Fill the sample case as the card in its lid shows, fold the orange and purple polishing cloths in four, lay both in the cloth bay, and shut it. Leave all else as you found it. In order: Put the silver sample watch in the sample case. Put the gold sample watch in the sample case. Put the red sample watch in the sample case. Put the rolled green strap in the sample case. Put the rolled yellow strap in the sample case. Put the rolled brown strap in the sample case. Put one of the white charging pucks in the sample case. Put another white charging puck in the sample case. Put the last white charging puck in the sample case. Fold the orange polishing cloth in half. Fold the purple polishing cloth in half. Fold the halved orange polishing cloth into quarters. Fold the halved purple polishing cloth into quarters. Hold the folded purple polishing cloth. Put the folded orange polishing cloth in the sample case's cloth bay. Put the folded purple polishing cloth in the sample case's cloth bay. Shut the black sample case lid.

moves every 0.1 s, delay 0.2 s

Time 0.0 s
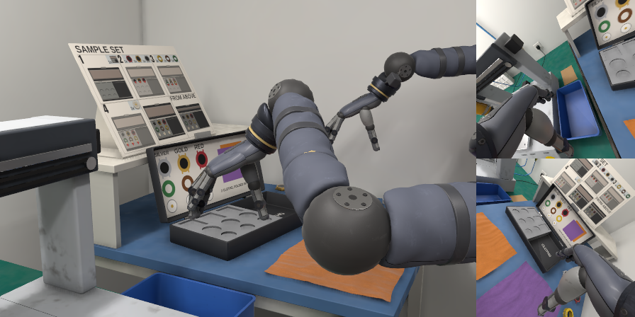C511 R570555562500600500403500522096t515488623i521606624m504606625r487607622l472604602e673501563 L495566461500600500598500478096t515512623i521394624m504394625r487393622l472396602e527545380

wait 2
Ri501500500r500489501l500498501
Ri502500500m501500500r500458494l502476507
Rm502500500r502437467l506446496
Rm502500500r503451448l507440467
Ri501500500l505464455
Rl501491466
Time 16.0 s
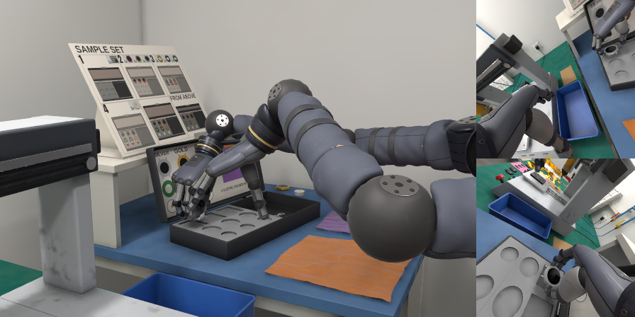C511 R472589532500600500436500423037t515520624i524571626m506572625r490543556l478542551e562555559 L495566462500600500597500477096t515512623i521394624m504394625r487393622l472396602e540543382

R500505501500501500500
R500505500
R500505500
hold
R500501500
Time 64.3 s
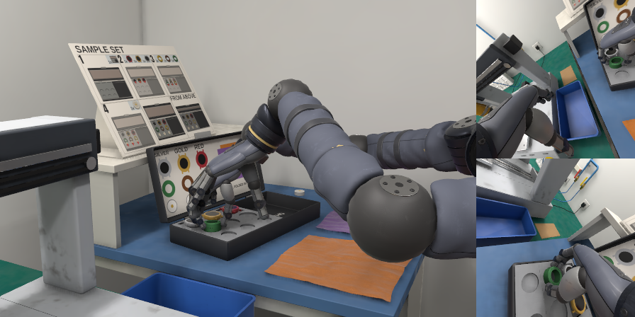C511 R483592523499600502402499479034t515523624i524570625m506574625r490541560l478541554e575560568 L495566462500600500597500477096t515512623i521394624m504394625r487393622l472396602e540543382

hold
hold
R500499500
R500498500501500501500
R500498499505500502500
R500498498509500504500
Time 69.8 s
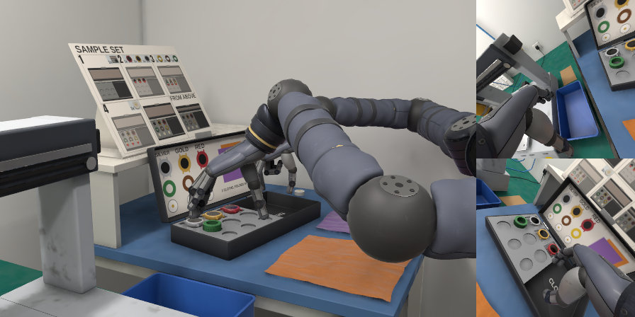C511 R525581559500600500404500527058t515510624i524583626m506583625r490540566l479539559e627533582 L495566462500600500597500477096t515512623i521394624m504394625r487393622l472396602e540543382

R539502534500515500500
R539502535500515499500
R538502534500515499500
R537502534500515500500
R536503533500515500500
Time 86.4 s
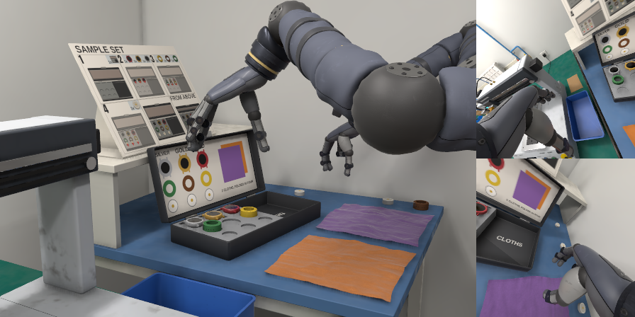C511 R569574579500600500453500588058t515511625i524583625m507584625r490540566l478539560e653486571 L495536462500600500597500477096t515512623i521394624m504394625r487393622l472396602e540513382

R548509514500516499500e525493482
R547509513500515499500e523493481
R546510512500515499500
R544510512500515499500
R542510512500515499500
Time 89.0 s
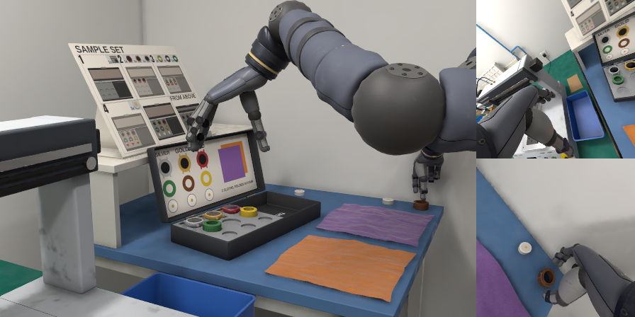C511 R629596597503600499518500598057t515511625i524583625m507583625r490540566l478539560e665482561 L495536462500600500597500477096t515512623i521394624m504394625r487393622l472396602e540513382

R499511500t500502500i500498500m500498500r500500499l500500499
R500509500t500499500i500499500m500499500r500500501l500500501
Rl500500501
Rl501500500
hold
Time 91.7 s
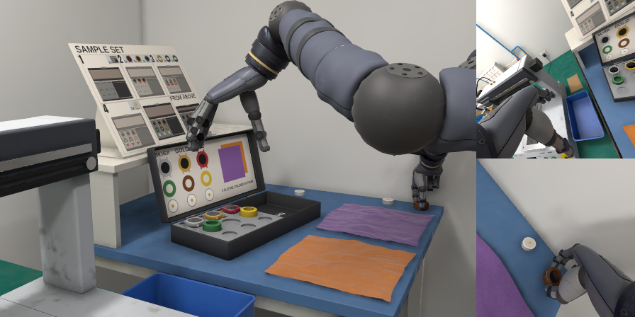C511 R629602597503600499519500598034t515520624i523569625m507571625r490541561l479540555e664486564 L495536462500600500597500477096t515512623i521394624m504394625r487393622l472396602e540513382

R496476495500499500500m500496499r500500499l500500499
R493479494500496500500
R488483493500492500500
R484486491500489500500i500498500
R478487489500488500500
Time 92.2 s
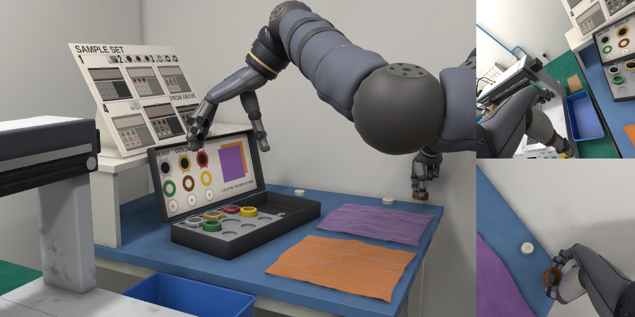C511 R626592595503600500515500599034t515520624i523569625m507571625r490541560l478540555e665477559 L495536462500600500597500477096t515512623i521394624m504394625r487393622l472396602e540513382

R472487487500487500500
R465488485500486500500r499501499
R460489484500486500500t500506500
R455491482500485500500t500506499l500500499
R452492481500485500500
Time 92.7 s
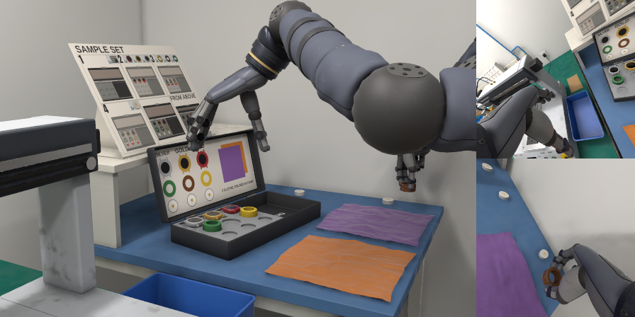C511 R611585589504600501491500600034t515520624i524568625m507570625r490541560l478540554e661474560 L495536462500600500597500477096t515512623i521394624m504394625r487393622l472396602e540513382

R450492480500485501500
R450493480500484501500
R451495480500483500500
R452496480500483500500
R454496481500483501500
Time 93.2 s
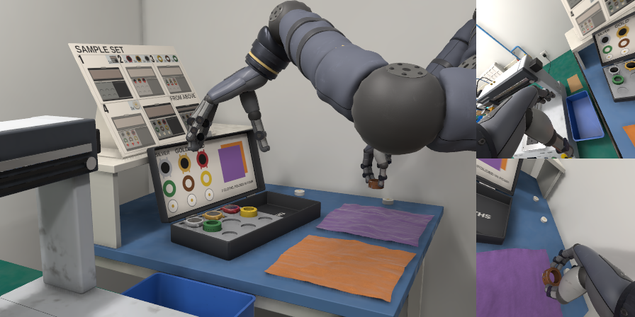C511 R585581579503600502463500593034t515521624i524568625m507570625r490542559l478540554e649479569 L495536462500600500597500477096t515512623i521394624m504394625r487393622l472396602e540513382

R455496481499482501500
R456496482500482500500
R456497481500482500500
R456497481500482501500
R455497481500481501500
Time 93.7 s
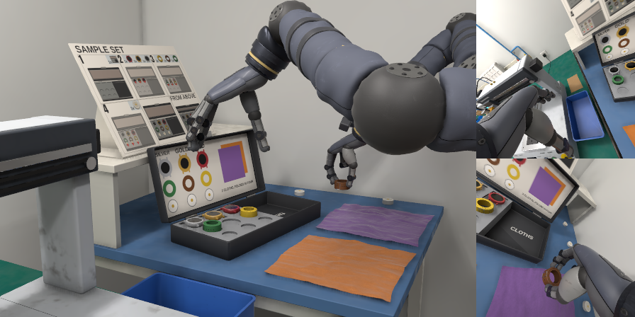C511 R561579569503600503435500576034t515521624i524568625m507570625r490542559l478540554e636488577 L495536462500600500597500477096t515512623i521394624m504394625r487393622l472396602e540513382

R456498482500481501500
R457498481500482500500
R458498481500483500500
R458499481500483501500
R459499480500483501500
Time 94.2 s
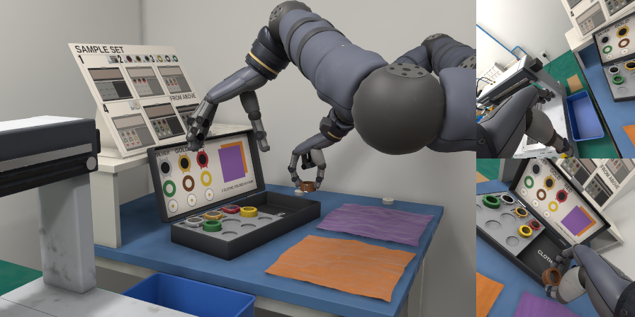C511 R537578559502600503413500550034t515521624i524568625m507570625r490542559l478540554e622502582 L495536462500600500597500477096t515512623i521394624m504394625r487393622l472396602e540513382

R460499479500483501500
R460500478500483500500
R459502476500484500500
R460504475500485501500
R462506475500486501500e467528489
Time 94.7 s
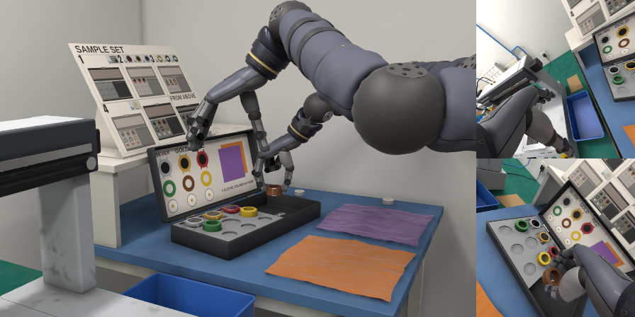C511 R515578548502600503402501521034t515521624i524568625m507570625r490542559l478540554e606520582 L495536462500600500597500477096t515512623i521394624m504394625r487393622l472396602e540513382

R467506479500486501500e470521488
R473507483500487501500e476516489
R480509489500489500500
R486511494500491500500
R491517497500495501500
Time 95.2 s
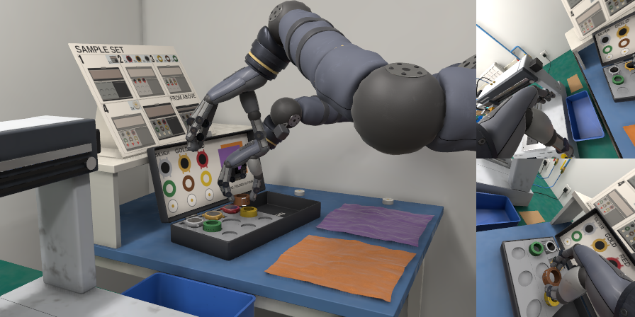C511 R497582537500600503400500496034t515521624i524568625m507570625r490542559l478540554e591532576 L495536462500600500597500477096t515512623i521394624m504394625r487393622l472396602e540513382

R495522499
R498515500
hold
R500500500
hold
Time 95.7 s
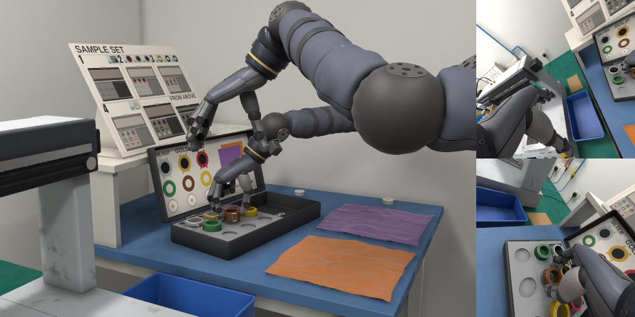C511 R494590536500600503401500489034t515521624i524568625m507570625r490542559l478540554e589535574 L495536462500600500597500477096t515512623i521394624m504394625r487393622l472396602e540513382

hold
R500501500
R500502500
R500503500
R500503500
R500503500
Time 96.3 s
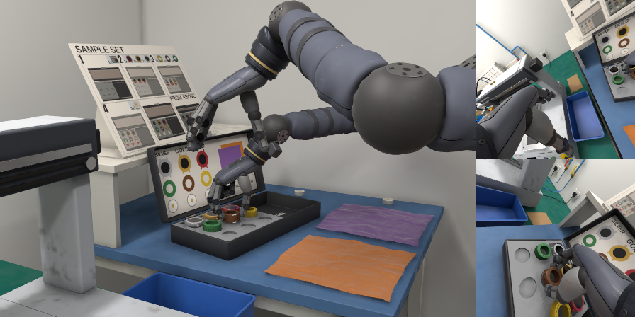C511 R494590536499600503401500489034t515521624i524568625m507570625r490542559l478540554e589536574 L495536462500600500597500477096t515512623i521394624m504394625r487393622l472396602e540513382

R501502500
R501502500
R500502500
hold
hold
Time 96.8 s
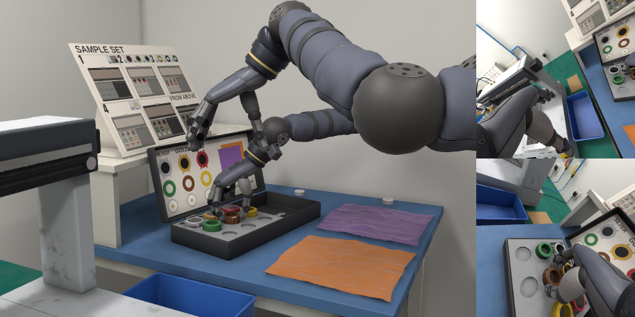C511 R494592536499600503401500489034t515521624i524568625m507570625r490542559l478540554e589536574 L495536462500600500597500477096t515512623i521394624m504394625r487393622l472396602e540513382

hold
Rt500504500
hold
Rt500503500i500499500r500500501l501500501
Rm500498499
hold
Rr500499501l500500501
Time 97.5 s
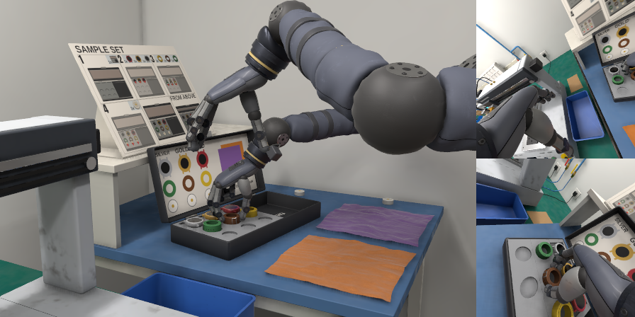C511 R494592536499600503401500489034t515520625i524568626m507570625r490542560l478540554e589536574 L495536462500600500597500477096t515512623i521394624m504394625r487393622l472396602e540513382

Rt500503500
Rt500501500i500499500m500499500r500501500
Rt500499500i500501500m500501500r500501499l500500499
Rt500498500i500503500m500502500
Rt500497500i500504500m500504500
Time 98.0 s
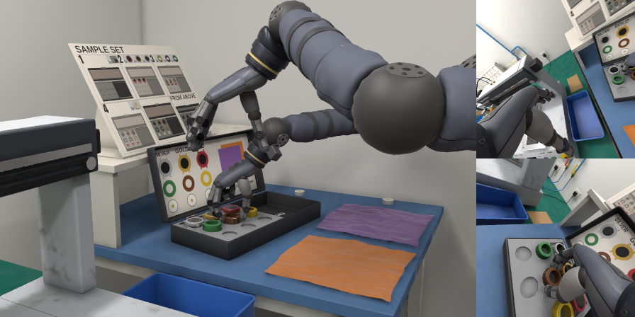C511 R494592536499600503401500489036t515519625i524569626m507571625r490542561l478540555e589536574 L495536462500600500597500477096t515512623i521394624m504394625r487393622l472396602e540513382

Rt500496500i500505500m500504500
Rt500497500i500507500m500505500r500500502l501500502
Rt500499500l501499504
Rl501499504
Rt500501500r500500502
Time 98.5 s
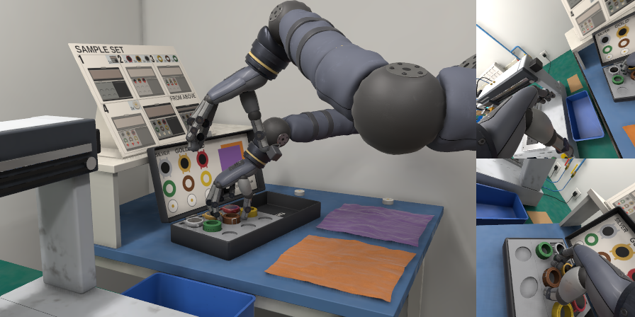C511 R494592536499600503401500489047t515515625i524576626m507577625r490542561l478540556e589536574 L495536462500600500597500477096t515512623i521394624m504394625r487393622l472396602e540513382

Rr500500502l500500502
Rr500500502
hold
Rr500499501
hold
Rr500499501
hold
R501498500
R501487500
R501477500
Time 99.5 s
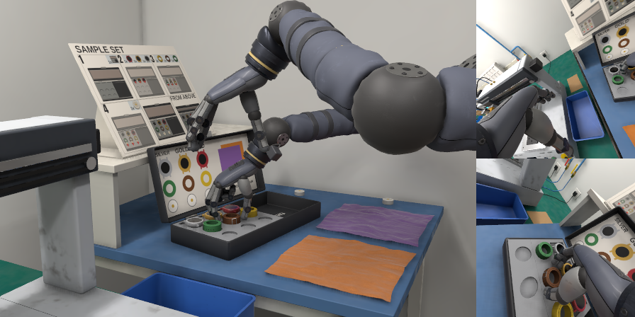C511 R494592536499600503401500489047t515516625i524578626m507578625r490540566l478539560e589536574 L495536462500600500597500477096t515512623i521394624m504394625r487393622l472396602e540513382

R503478501500504500500
R507485503499509500500
R517490508499512500500
R528492515499514500500
R538494520499515500500
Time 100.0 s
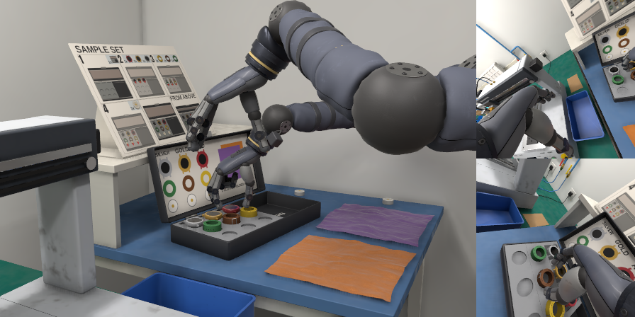C511 R496583537499600503400499498047t515516625i524578626m507578625r490540566l478539560e592532576 L495536462500600500597500477096t515512623i521394624m504394625r487393622l472396602e540513382

R545494523499516500500
R547496524498516500500
R547498525498517499500
R545500524500517499500
R544500524501517499500
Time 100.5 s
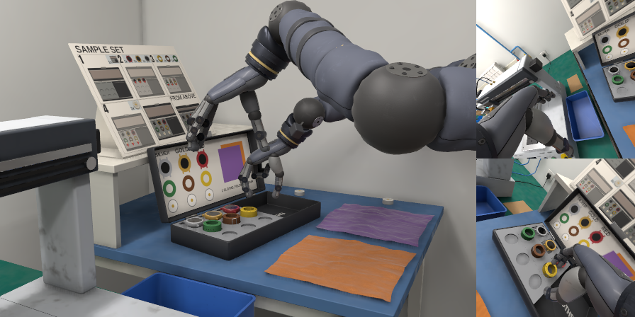C511 R518580548499600500404499526047t515516625i524578626m507578625r490540566l478539560e612514583 L495536462500600500597500477096t515512623i521394624m504394625r487393622l472396602e540513382

R544501524501517498500e529466497
R544501525500518498500
R544502526501518499500
R545502527501518499500t500499500m500501500
R545503527501518499500
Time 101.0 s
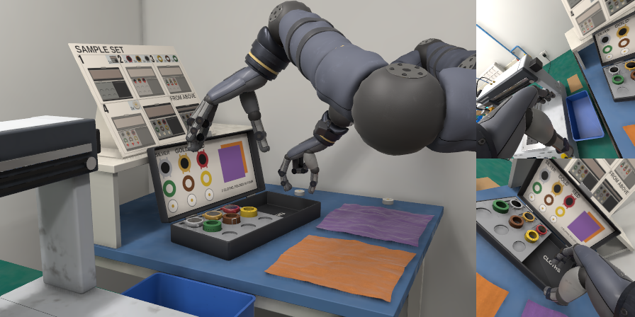C511 R541581561501600501417500556047t515516625i524578626m507578625r490540566l478539560e627495581 L495536462500600500597500477096t515512623i521394624m504394625r487393622l472396602e540513382

R545503527501518498500
R544503527501518498500
R542503528501517499500
R541504528501515499500
R539505528501514499500
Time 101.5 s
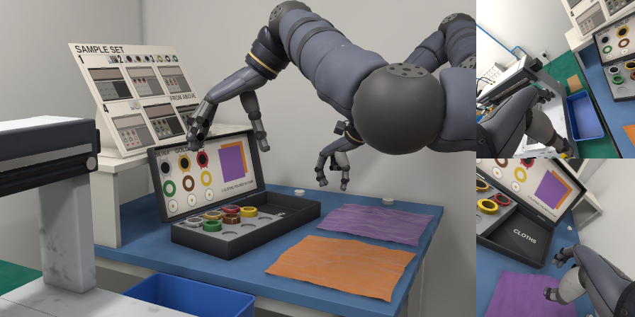C511 R565582576503600502440500580048t515515625i524578626m507579625r490540566l478539560e639482574 L495536462500600500597500477096t515512623i521394624m504394625r487393622l472396602e540513382

R538507528501513498500
R537508528500511498500
R535510527500511499500
R533510526501510499500
R531511525501510499500
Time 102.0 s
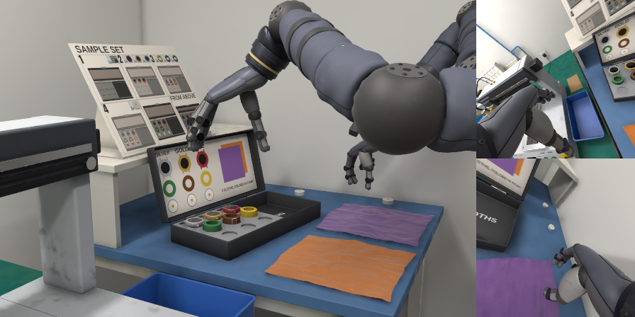C511 R586586591506600502460500592048t515515625i524578626m507579625r490540566l478539560e647477569 L495536462500600500597500477096t515512623i521394624m504394625r487393622l472396602e540513382

R529511525501509499500
R527511523500509499500
R525510521500508499500
R522509519500507499500
R518508517501506499500
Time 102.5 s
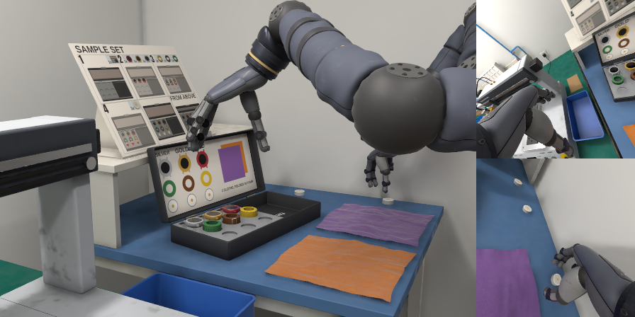C511 R602592604508600501477500597048t515515625i524578626m507579625r490540566l478539560e649478569 L495536462500600500597500477096t515512623i521394624m504394625r487393622l472396602e540513382

R511505510501504499500
hold
hold
hold
R500500500
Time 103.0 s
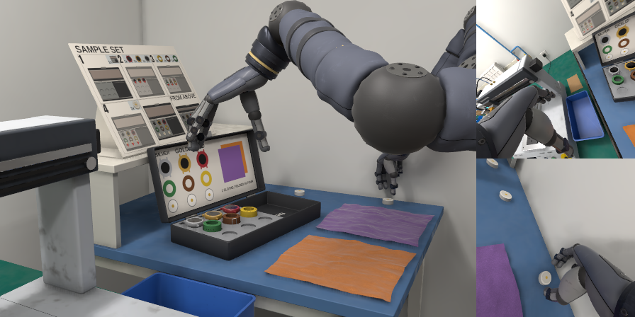C511 R609595609509600502484500599048t515515625i524578626m507579625r490540566l478539560e650479569 L495536462500600500597500477096t515512623i521394624m504394625r487393622l472396602e540513382

hold
hold
hold
R500503499m500499500
R500506500t500501500i500499500
R500509500
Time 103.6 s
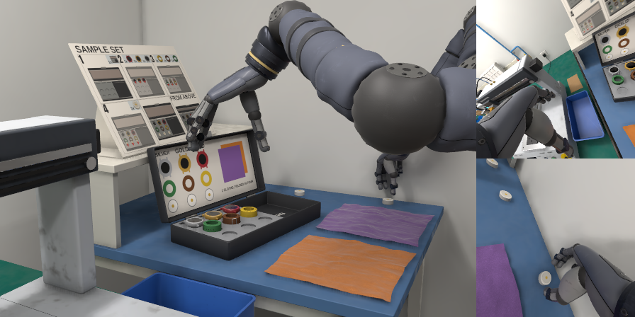C511 R609595609509600502484500599048t515515625i524578626m507579625r490540566l478539560e649480570 L495536462500600500597500477096t515512623i521394624m504394625r487393622l472396602e540513382

R500511500t500502500
R500512500i500499500m500499500
R501511500
R500509500m500498500
R501508500
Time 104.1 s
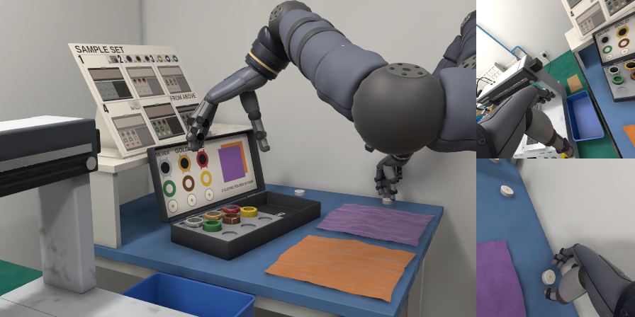C511 R609600609509600502484500599046t515517625i524577626m507578625r490540566l478539560e648484572 L495536462500600500597500477096t515512623i521394624m504394625r487393622l472396602e540513382

hold
R500501500
hold
hold
Rt500505500i500495500m500496500
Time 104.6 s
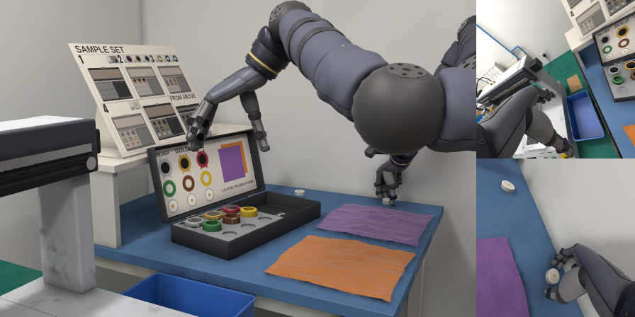C511 R609603610509600502484500599044t515517625i524577626m507576625r490540566l478539560e648486573 L495536462500600500597500477096t515512623i521394624m504394625r487393622l472396602e540513382

Rt500506500i500494500m500495500
Ri500494500m500495500
Rt500505500i500494500m500495500
Rt500505500i500494500m500495500
Rt500506500i500494500m500495500
Rt500503500i500494500m500498500
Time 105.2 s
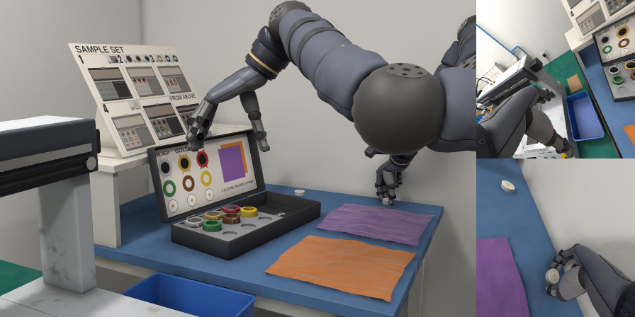C511 R609603610509600502484500599028t515525625i524567626m507568625r490540566l478539560e648486573 L495536462500600500597500477096t515512623i521394624m504394625r487393622l472396602e540513382

Rt500503499i500498499
Rt500508498i499497499m499497499r500500499l501500499
Rt501512497i499496498m499495498r500500497l501500497
hold
Ri499494499r500500497l501500497
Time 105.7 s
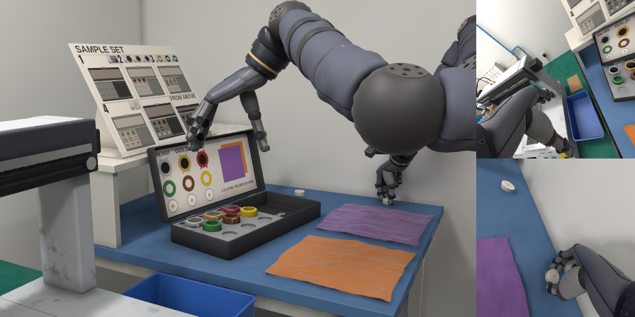C511 R609603610509600502484500599025t515526625i524565626m506567626r490540564l479539558e648486573 L495536462500600500597500477096t515512623i521394624m504394625r487393622l472396602e540513382

Rm500495498r500500497l501500497
hold
Rr500500497l500500498
R500498500
R499488498r500501497l500501498
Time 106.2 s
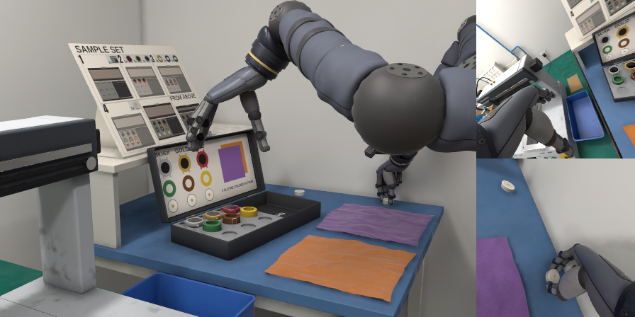C511 R609603610509600502484500599024t515526625i524564626m506567625r490540560l479539554e648486573 L495536462500600500597500477096t515512623i521394624m504394625r487393622l472396602e540513382

R498477497
R495475495500498500500
R493479492500495500500r500501499l500501499
R490484488500491500500
R485486485500488500500
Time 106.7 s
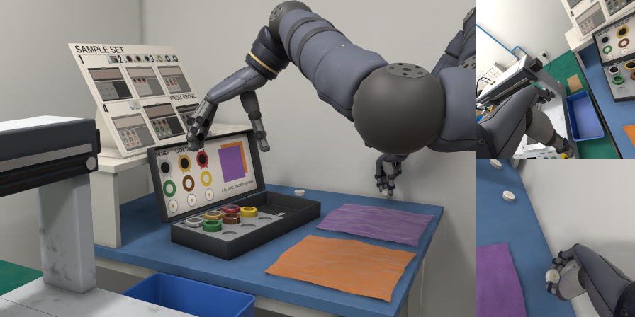C511 R607593607509600502481500598024t515526625i524564626m506567625r490541557l479540552e650479569 L495536462500600500597500477096t515512623i521394624m504394625r487393622l472396602e540513382

R480488479499487500500t500510497r499501499l500501499
R476488474499486500500
R472488469500485501500
R468489465500484501500
R464491462500484500500
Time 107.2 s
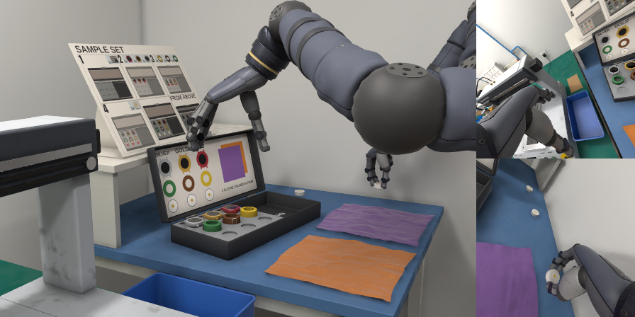C511 R596587596508600504458500591024t515526624i524564626m506567625r490542556l478542551e650474566 L495536462500600500597500477096t515512623i521394624m504394625r487393622l472396602e540513382

R462493461500484500500
R461495460500483500500
R461496461500482500500
R463497464500482500500
R464499467499482501500
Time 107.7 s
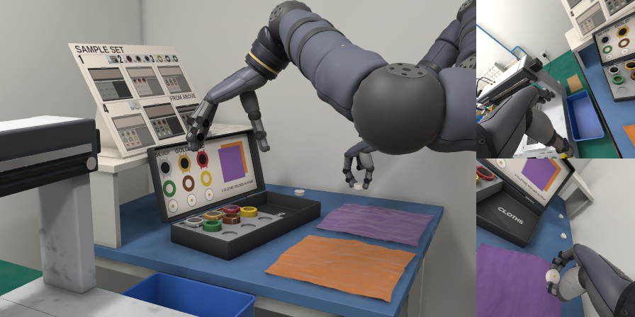C511 R575583575507600507432500573024t515526624i524564626m506567625r490542556l478542551e643477571 L495536462500600500597500477096t515512623i521394624m504394625r487393622l472396602e540513382

R464500469499481501500
R463500469500481500500
R463500470500481500500
R463500471500481500500
R463499472500481501500
